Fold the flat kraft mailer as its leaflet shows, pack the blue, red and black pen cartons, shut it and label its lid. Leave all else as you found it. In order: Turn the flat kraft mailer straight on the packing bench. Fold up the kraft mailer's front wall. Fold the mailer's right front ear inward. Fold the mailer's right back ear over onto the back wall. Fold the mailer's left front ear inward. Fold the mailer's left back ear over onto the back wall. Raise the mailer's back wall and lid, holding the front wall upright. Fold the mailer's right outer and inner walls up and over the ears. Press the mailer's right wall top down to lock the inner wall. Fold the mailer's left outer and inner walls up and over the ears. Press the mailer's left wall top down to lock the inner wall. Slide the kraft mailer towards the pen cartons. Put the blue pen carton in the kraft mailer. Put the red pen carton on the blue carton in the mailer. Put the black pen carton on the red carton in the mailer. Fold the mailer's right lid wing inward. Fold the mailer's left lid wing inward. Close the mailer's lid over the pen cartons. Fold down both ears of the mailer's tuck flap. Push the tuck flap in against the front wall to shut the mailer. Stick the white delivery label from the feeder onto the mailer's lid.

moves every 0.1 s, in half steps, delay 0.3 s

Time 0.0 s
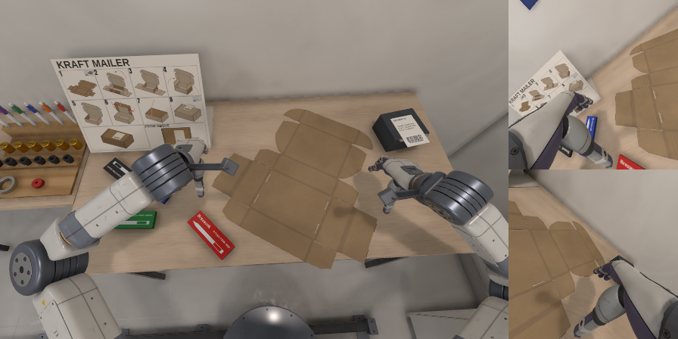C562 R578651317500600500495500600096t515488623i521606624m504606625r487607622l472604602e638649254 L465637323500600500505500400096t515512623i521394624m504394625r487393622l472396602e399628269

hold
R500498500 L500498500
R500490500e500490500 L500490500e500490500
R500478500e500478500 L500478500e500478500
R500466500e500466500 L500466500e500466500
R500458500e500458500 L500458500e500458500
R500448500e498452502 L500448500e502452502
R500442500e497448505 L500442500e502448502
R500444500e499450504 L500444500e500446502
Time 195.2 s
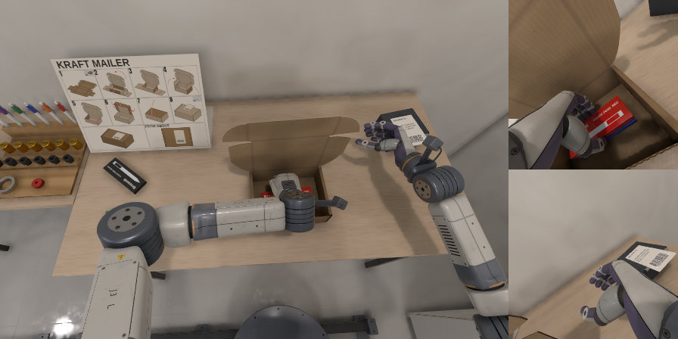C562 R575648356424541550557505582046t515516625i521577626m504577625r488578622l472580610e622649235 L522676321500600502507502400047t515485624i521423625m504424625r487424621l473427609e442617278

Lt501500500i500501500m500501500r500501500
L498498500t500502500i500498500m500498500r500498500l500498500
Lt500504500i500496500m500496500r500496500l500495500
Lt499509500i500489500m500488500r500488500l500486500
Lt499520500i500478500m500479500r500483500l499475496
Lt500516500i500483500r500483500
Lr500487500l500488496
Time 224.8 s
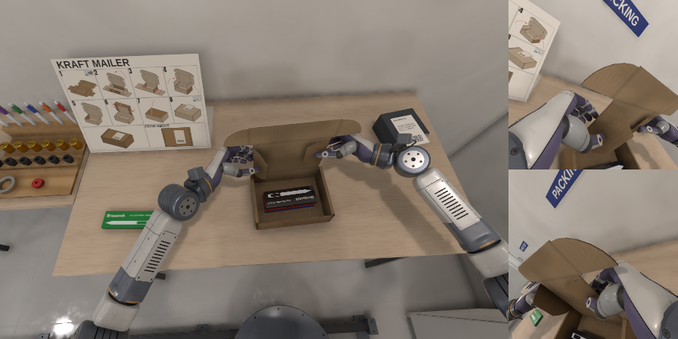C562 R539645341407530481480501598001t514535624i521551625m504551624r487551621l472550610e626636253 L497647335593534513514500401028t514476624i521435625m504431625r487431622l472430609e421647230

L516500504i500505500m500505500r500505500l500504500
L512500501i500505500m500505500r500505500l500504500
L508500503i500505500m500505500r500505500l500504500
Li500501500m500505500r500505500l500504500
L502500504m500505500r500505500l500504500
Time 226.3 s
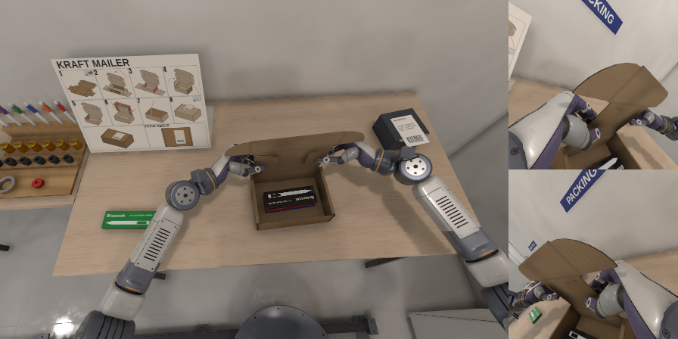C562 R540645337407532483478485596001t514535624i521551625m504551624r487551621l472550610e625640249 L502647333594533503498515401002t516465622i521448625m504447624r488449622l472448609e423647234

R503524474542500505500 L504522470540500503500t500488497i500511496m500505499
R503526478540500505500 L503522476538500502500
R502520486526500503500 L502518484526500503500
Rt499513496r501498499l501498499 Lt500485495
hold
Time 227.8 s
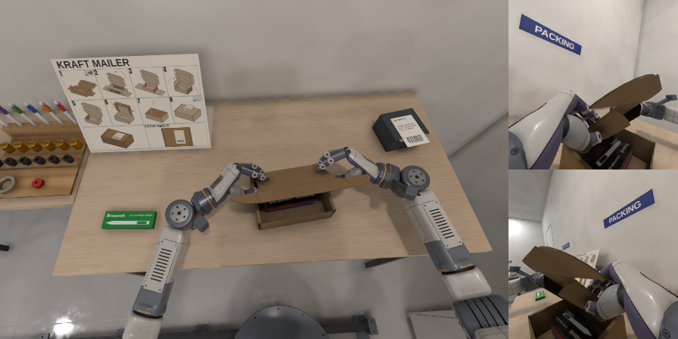C562 R542652328411542483459441570019t514526624i521559625m504561625r487560621l472558610e615650242 L502653322590542509481558421019t515475624i522441627m504441626r487439622l471442610e434657221

R505506491521472476500t500501501i500515498m500511499r501512499l501508497 L497508492515528530500t501498500i498498502m499495500r501490499l501491497
R505506493523474475500t500504501e514470538 L497506492513526530500t500494501i500505504m499500501l500493497
R503508494523474475500 L497506492513526530500l500495498
R505506495523476473500i500497501 L497506492512524532500i500504502
R505506495521476472500i500494501 L497506494514524532500i500504501
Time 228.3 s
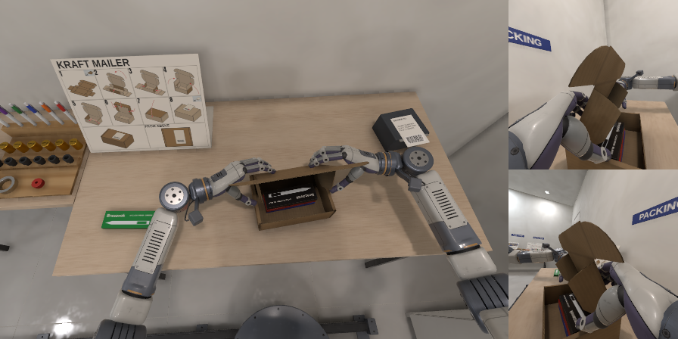C562 R544654326426562473434441546083t515498624i521599625m504594625r487594621l472594607e616644251 L501656320578562496449559437085t516503624i521402623m504405625r488407622l472407608e428651230

R503504494521478472500 L498502496514522534500
R502504496523480473500 L498500498514522534500
R502504496523480473500 L498496498512520534500i500503501
R504504496524480471500 L499496494512520534500i500503501
R502502496522482470500 L499494490514518536500
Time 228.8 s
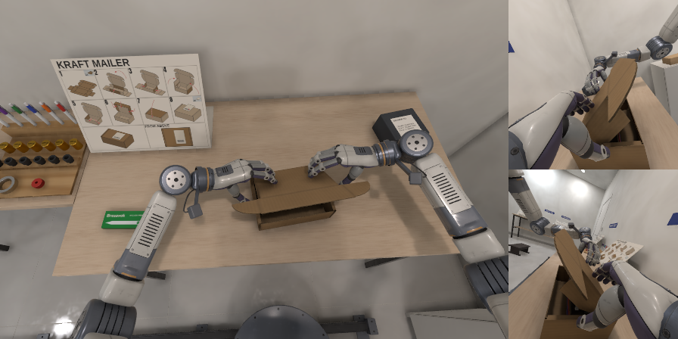C562 R546657324448582474415452520081t515499625i521595625m504595625r488595621l472596607e619638259 L500658318557582490424547456080t515500625i521405625m504406626r488405621l472404607e423645239

R502502496522484468500 L502494484514518536500
R501500494524484469500 L505492478514516536500i500502500
R501500494524484469500i500499501 L507492475512516538500
R501500494524486469500 L507492473514514538500i500501499
R498500496522488466500 L509494471514514538500i500500499
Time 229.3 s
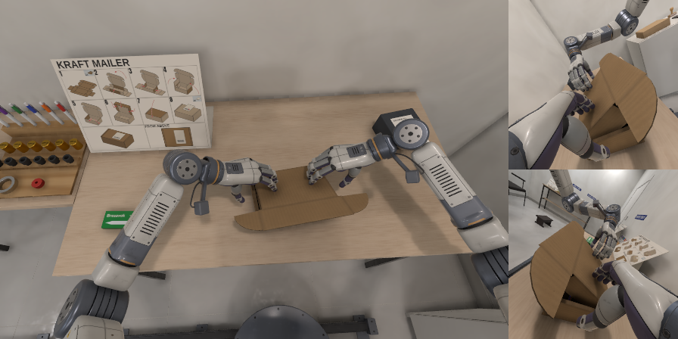C562 R547658324474596486404474498081t515499625i521595625m504595625r488595621l472596607e620632264 L499657316529596493407526474079t515500625i521407626m504406626r488405621l472404607e421637248

R498500496524488467500i500498500 L510494469514512538500i500498500
R497500494522490468500 L510494469512512536500i500497500
R498500496515494480500 L506496481507506523500
Ri501498500 L503498492503502510500
hold
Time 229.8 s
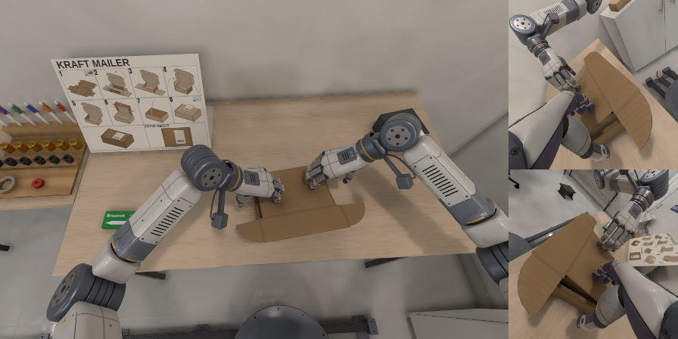C562 R548658324502600504401503485081t515499625i521595626m504595625r488595621l472596607e621627268 L499656309496600503401497486079t515500625i521407626m504406626r488405621l472404607e420632254

hold
R500500500
hold
R500500498
R498498498i500501500
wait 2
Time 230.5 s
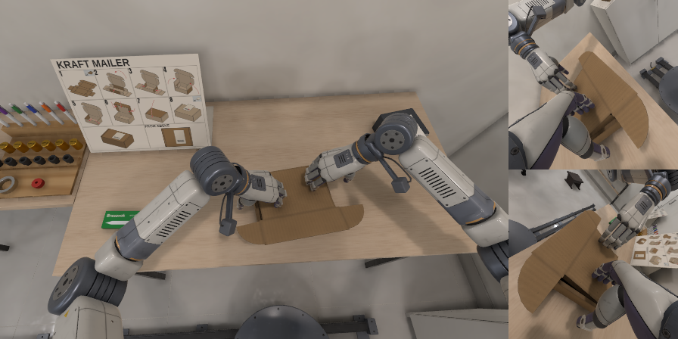C562 R548658323508599509402509483080t515499625i521593625m504595625r488595621l472596607e621626269 L500655307489599505401490488080t515500625i521406625m504406626r488405621l472404607e421630256

hold
R500506498508496501500 L507504471506498501500
R500510496516492502500 L515510443514496504500
R501514492520494502500 L519516428520496504500
R501514490520498502500 L518518434522498503500
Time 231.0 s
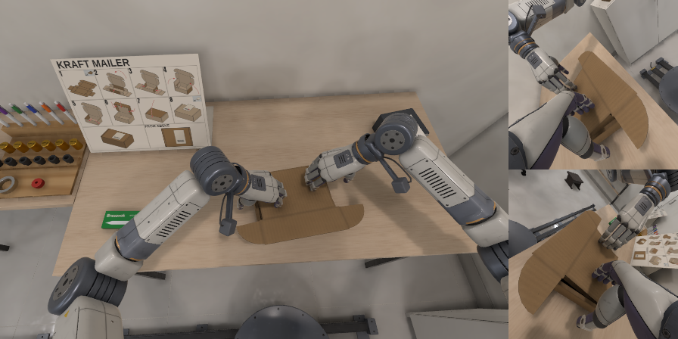C562 R548658323508599509402509483080t515499625i521594625m504595625r488595621l472596607e621626269 L500655307489599506401490488080t515500625i521406625m504406626r488405621l472404607e421630256

R503516492520500502500 L512530447520498498500
R501516494518500502500 L506538464521498492500
R500512496512500501500 L501538478518500488500
R498506496508500503500 L500532484514500488500i501500500
R500498498 L499520492509500491500
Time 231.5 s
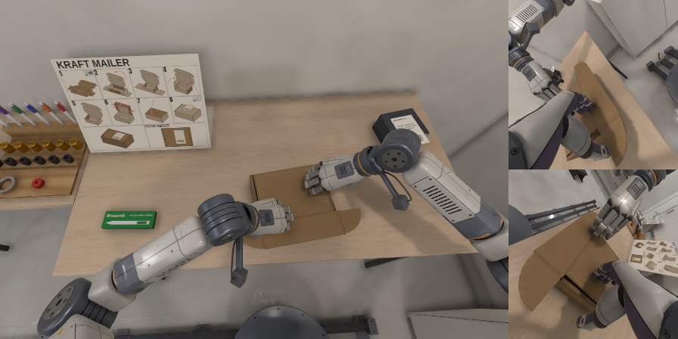C562 R548661322506597525402511482080t515499625i521594625m504595625r488595621l472596607e625628263 L503660293488597521402491483080t515500625i521406625m504406626r488405621l472404607e417634247

R503492492504500500500
R508488471
R511488441
R512492419500500504500
R510502413497500508500
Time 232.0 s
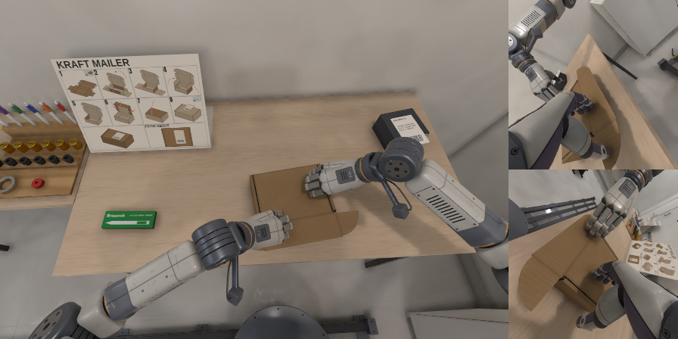C562 R549661321505595531402511482080t515499625i521594625m504595625r488595621l472596607e627629260 L504665291495595530402500482080t515500625i521405625m504406626r488405621l472404607e412637236

R509512425499500510500 Li501501500
R507518444501500510500
R504520468501500510500
R504520482499500510500
R503512494
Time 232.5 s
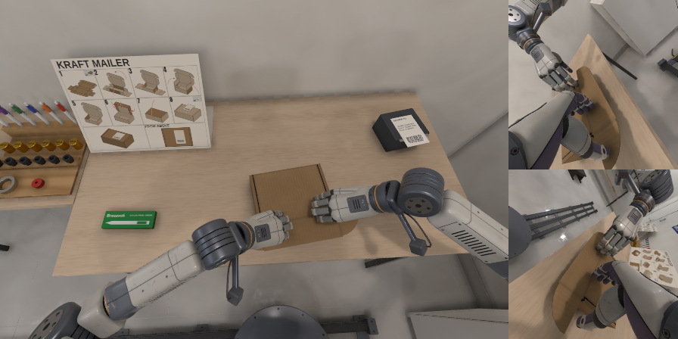C562 R551661302500595531402506483080t515499625i521594625m504595625r488595621l472596607e637629249 L504665291495595530402500483080t515500625i521406625m504406626r488405621l472404607e412637236

R502506500500500504500
hold
R500500500
hold
R500504498497500508500 L498506500501500494500
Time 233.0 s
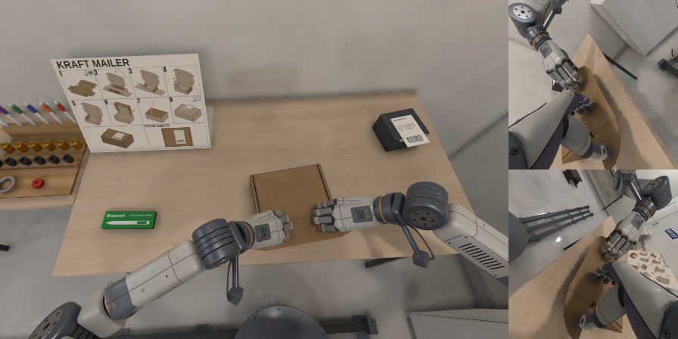C562 R551664299494595531402500482080t515499625i521594625m504595625r488595621l472596607e641629243 L504665291495595530402500483080t515500625i521405625m504406626r488405621l472404607e412637236

R502512496495498522500 L494514497503500478500
R504518498494500534500 L493522495506500466500
R504524500494500538500 L494526499506500462500
R500526504494500536500 L500528504506500464500
R495530505494500534500 L503530508506500466500i499500501m501499500
R491526505494500534500 L507530507506500468500i499500500
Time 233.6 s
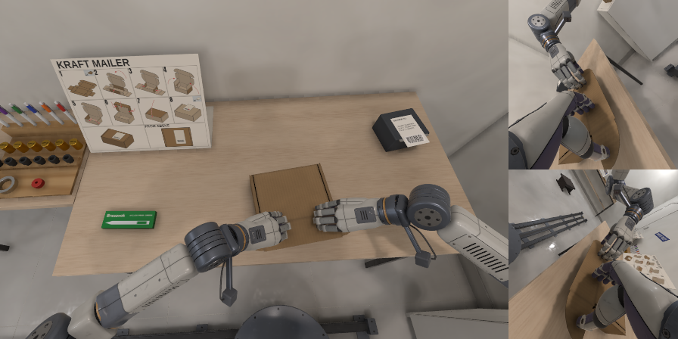C562 R551666299483594528402487482080t515499625i521594625m504595625r488595621l472596607e643629238 L504667290507595532402512483080t515500625i521406625m504406626r488405621l472404607e408636230

R490522503494500534500 L511528505506500468500i499500500
R490512499494500534500 L514520504504500470500
R492502497494498532500 L510510501503502472500i500499500
R494496497495496524500 L506502503505502478500e494492501
R496496500499498512500 Lt500500499
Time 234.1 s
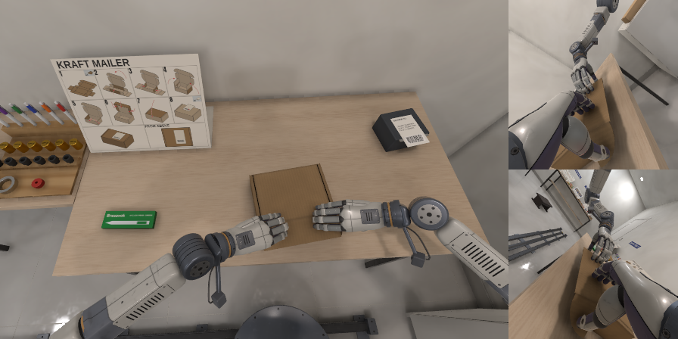C562 R549671299456587523410459483080t515499624i521594625m504595625r488595621l472596607e640635231 L506672291534586537410542485080t515501625i521406626m504405625r488405621l472404607e403634222

hold
L500500502500500500500
R500500500
hold
R500502500500498500500 L498502500i501501500
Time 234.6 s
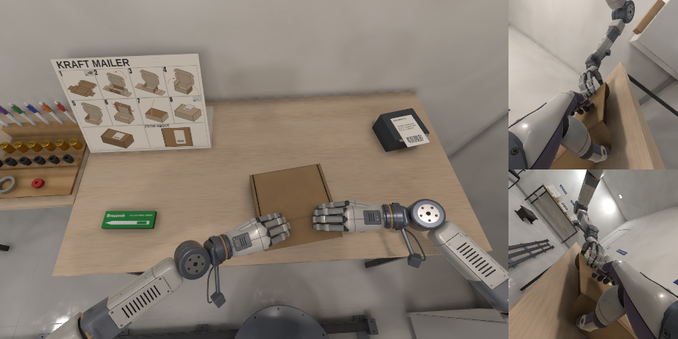C562 R547671298442579521419444484081t515499624i521594625m504595625r488595621l472596607e637640227 L508672291547579539417555487081t515501624i521405625m504405625r488405621l472404607e402633221

R500508502502492500500e497500512 L498506502502506500500t500500501
R498514504504488500500t500501500 L498508504504512500500
R498512504 L505506507t500499501i500502500
R498508504500496500500 L510504503i500503500
R498502500 L504502500m500501500
R498502500 L496504500i500502500
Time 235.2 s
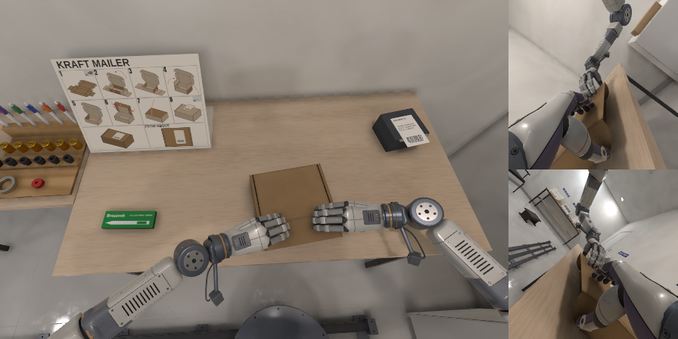C562 R547672298441579519419445479080t515499624i521594625m504595625r488595621l472596607e637640229 L507673292548579538417555491082t515502624i521404625m504405625r488405621l472404607e403634221

Rt500502500 L500504502
R498502500 L506504503t500498500
R496502500i499499500 L502502500500500502500t500498500i500503501
Rt500502500 L494504499t500497500
L498504502
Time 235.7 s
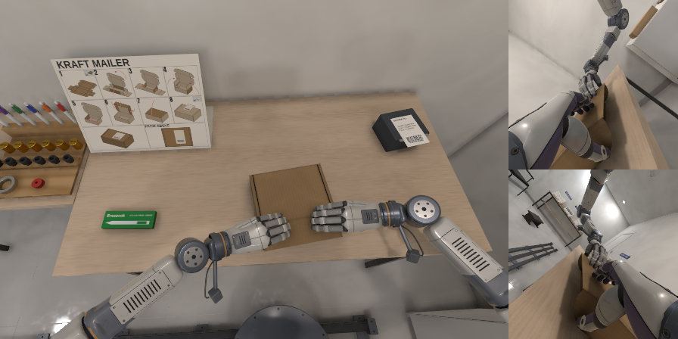C562 R547673299441579518420445478081t515499624i521595625m504595625r488595621l472596607e636640230 L508673292549579537417555493082t515501625i521405625m504405625r488405621l472404607e404635221

R498502502 L506504503e501496510
L502502500t500498500
Ri501499500 L496504500i501503501
L500504500
Rt501503501 L506504503
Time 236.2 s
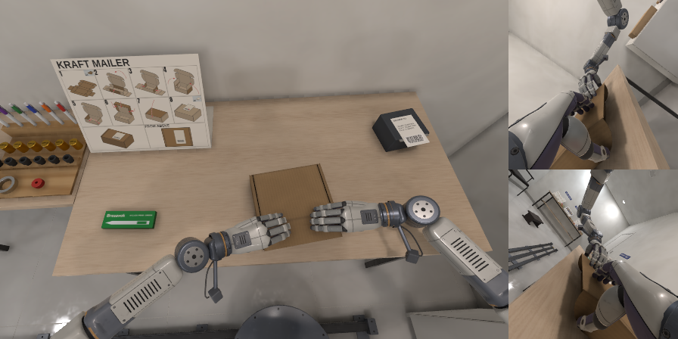C562 R546673298441579518420445478080t514499624i520594625m504595625r488595621l472596607e636640230 L508673292549579538417555493082t515502624i521405625m504405625r488405621l472404607e404634222

Ri500499501 L502504502
L496504500t501497501i500504500
L500504500
R500502502 L506504503t501497501
R500502502 L502504502
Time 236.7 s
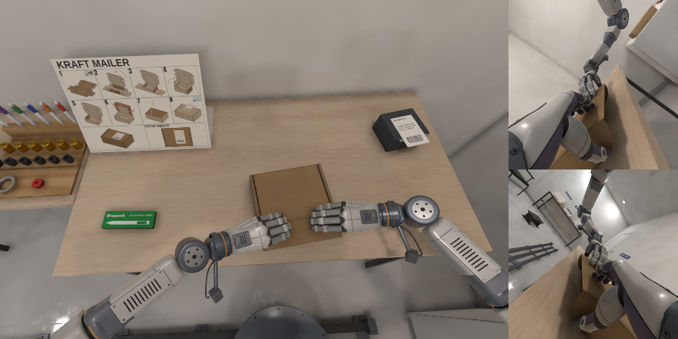C562 R546673299441579518420445478081t515498624i521594625m504595625r488595621l472596607e635640230 L508673292549579538417555493081t515502624i521405626m504406625r488405621l472404607e404634222

R502502502 L496506500
Ri500498500 L500506500t500496501
L506504503
Rt501502500 L502504502t501497500
R502504502 L496506502t501496500
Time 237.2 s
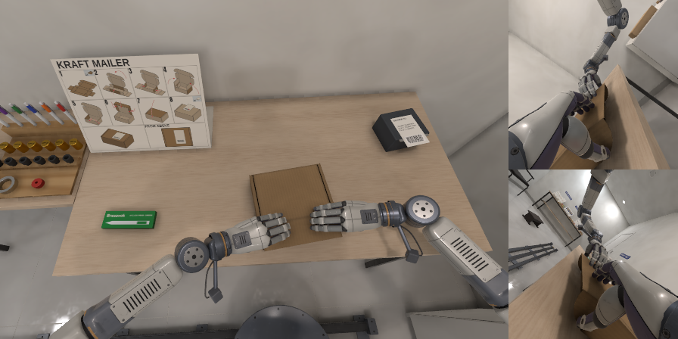C562 R546673299441579518420445478080t515499624i521595626m504595625r488595621l472596607e635640230 L508673292549579538417555493081t515501625i521405625m504405625r488405621l472404607e403634222

L500506502t500499500r500507500l500506502
R500502500t501501500i500497500 L506504503t500501500i500503500
R498502500i500496500 L502504500
R498502502i500496500 L496506500
R498502502 L500506502
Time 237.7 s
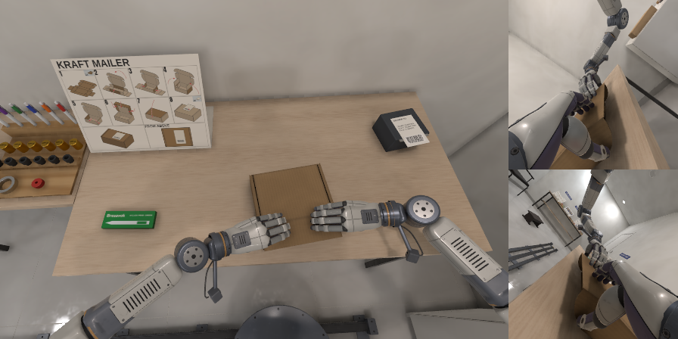C562 R547673299441579518420445478080t515501624i521596625m504595625r488595621l472596607e635640230 L508673292549579537417555493081t515501624i521404625m504405625r488406621l472405607e403634222

Rt501500500 L504504502i500503501
R498502500 L500504502
R498502500i500496501 L496504500
R498504500 L500506502
L506504503
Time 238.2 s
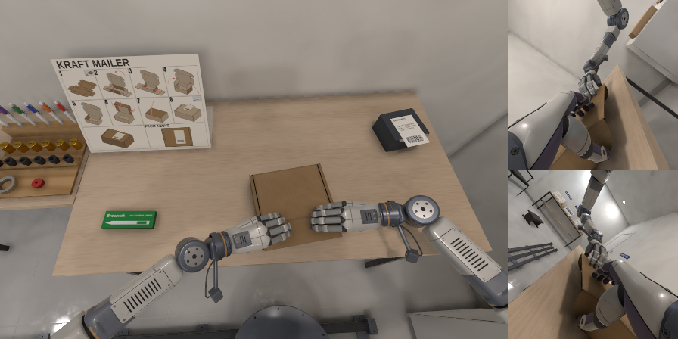C562 R546673299441579518420445478080t515500624i521595625m504595625r488595621l472596607e635640230 L508673292549579537417555493083t515503624i521405625m504405625r488412621l472410609e404634222

R496504502 L500504502
Rt501502501 L494504501
L498506502i500502500
L506506503
L502504502
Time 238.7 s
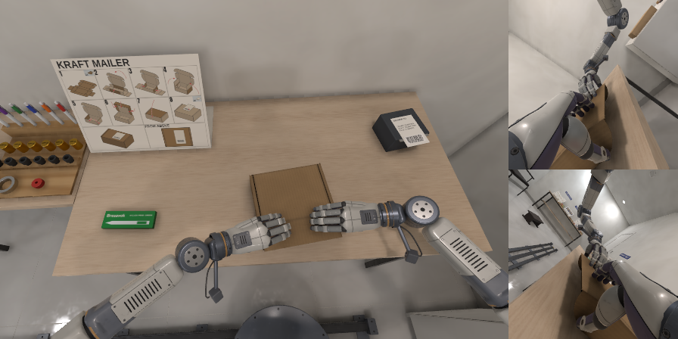C562 R546673299441578518420445478081t515498624i521594625m504595625r488595621l472596607e635641230 L508673292549579538417555493083t515504624i521405625m504405625r488412621l472410609e404634222

R500504502t501503500i500498500 L496504502
L498506502
Rt501504500 L504504502e499498510
R500502500 L500504502e497496508
R500504502t501503501 L494506501
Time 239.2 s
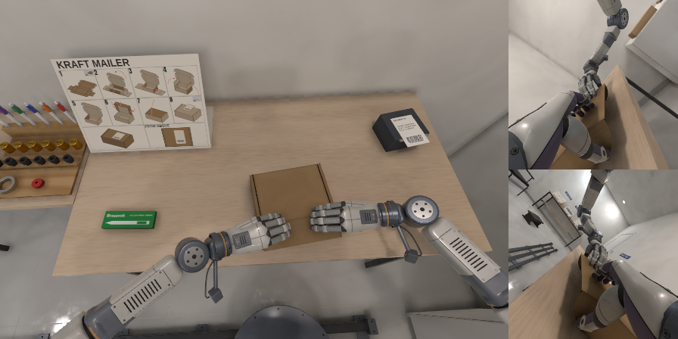C562 R546673299441578518420445478081t515498624i521594625m504595625r488595621l472596607e635641230 L508673292549579537417555493084t514503624i521405625m504404625r488412621l472410609e404634221

R500506502 L496512502
R500508502t501503501 L500516502
Ri499497501 L502516502
Rm500499501 L502516504498500502500
Ri499496501m500498501
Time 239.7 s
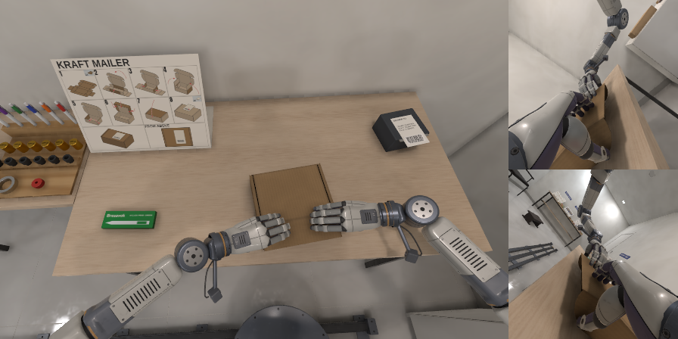C562 R546674299441578518420444478081t515499625i521595625m504595625r488595621l472596607e635641230 L508674292549579538417555493084t515503624i521404625m504403625r488412621l472410609e403634222

R498506504 L500514504
Rt501500500i500498500m500499500r500495500l500496502
R498504504i500499500 L498510504
R500498502 L496506502
R500490502 L494500501
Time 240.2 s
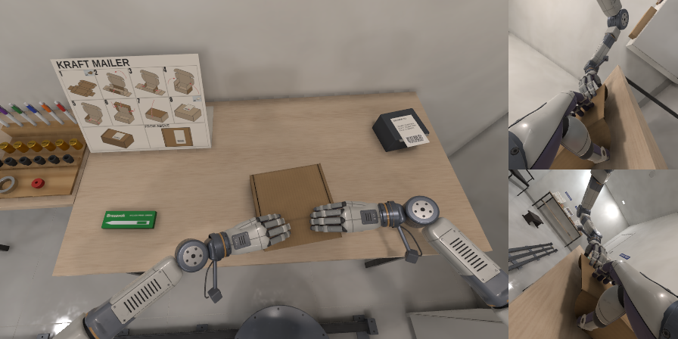C562 R546674299440578518420444478081t514500625i521595625m504596625r488595621l472596607e635641230 L508674292550578538417556494085t514503624i521404625m504403625r488411621l472410609e404635221

R500486500t500501500 L494494499
R500486500 L496492500
R500490498r500505500l500504498 L502492500
R500494500 L504496500
L504498500
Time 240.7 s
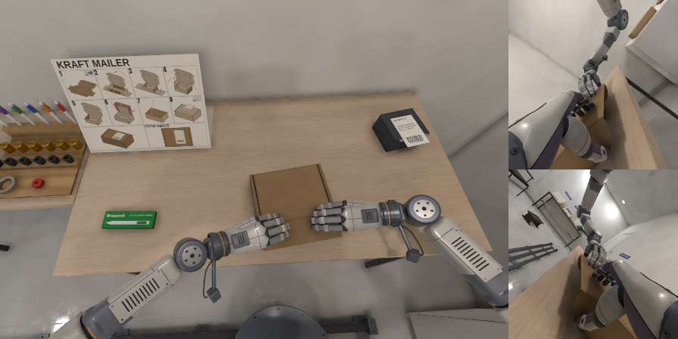C562 R547672299441579518420445478080t515499625i521594625m504595625r488590621l473592608e636640230 L507673292549579537417555493083t515502624i521404625m504404625r488412621l472410609e403634221

Rl500499500
hold
L500500500
Rt500500499
L504494500
L508492503502500500500t500498500i500502500m500501500
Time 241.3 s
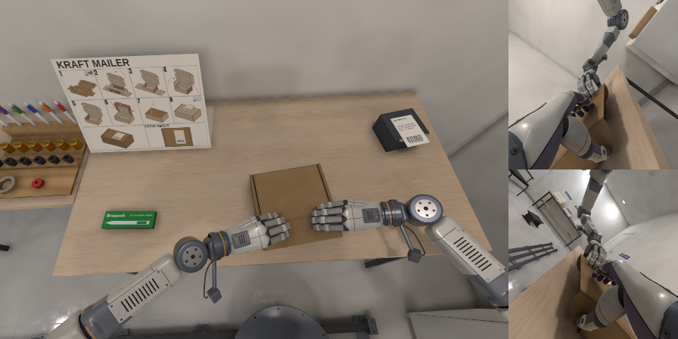C562 R547671299441579518420445478080t515499625i521594625m504595625r488595621l473594607e636640230 L507672292549579537417555493081t515502624i521406625m504406625r488412621l472410609e403633222

hold
Rt500501500 L504498500l500501501
Li500501500m500501500
Rt500501501 Ll500502501
Rt500501501 Lm500501500
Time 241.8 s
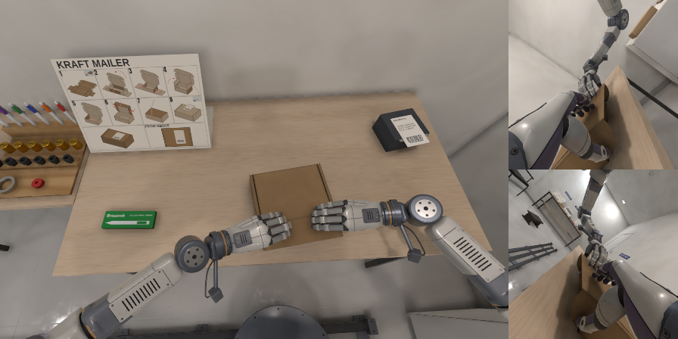C562 R547671299441579518420445478081t515499624i521594625m504595625r488595621l473593607e636640230 L508671292549579538417555493079t515501624i521408625m504406625r488412621l472410609e403633223

hold
R502506500t500500501 L498500500
R504514500 L498502500
R502514500 L502502500i500501500m500501500
R500508500502500500500 L508502501i500497500m500499500r500495500l500498499
Rt500500499 L506500501m500498500r500493500l500493497
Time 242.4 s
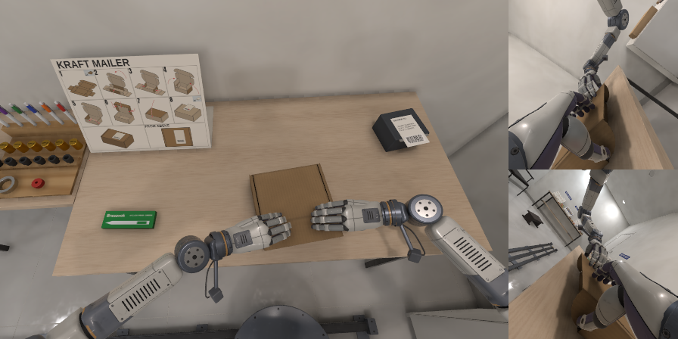C562 R547671299441579518420445478080t515500625i521594625m504595625r488595621l473593607e636640230 L508671292549579538417555493078t515501624i521408625m504407625r488412621l472412610e403633223

Rt500499499 L498500500
R498502500t500500499 L494500499l500495498
Ri501498500 Ll499495498
hold
R500500500 Ll499495498
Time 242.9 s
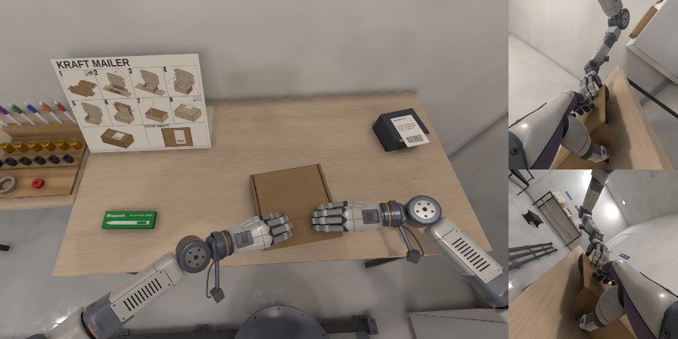C562 R547673299441578519420445478081t515499624i520596625m504595625r488595621l473593607e636641229 L509671292549579538417555493080t515501624i521406625m504406625r488406621l473410609e403633223

Rt501501501i501498501
L504500500
R498502500i501497501 L508502501
L504502500
R496504500t500501500 L494502499t501499500
L496500500
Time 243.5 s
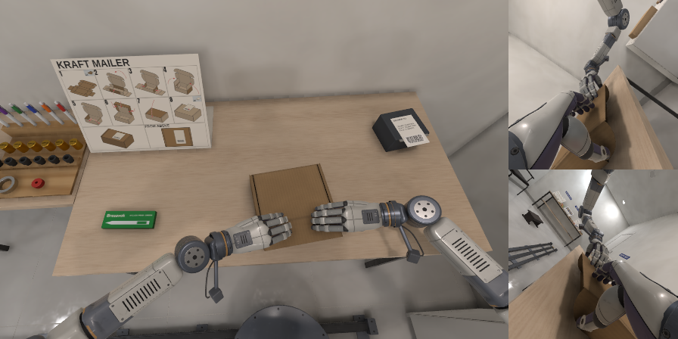C562 R547673299441578519420445478081t515499625i521595625m504595625r488595621l473593607e636640229 L509671292549579538417555493080t515501624i521406625m504406625r488405621l473407608e403633223

L504500500
R496504500 L504500502
Ri500498500 L496500502
Rt500502499 L496500500t499500500
L504502500t499500500
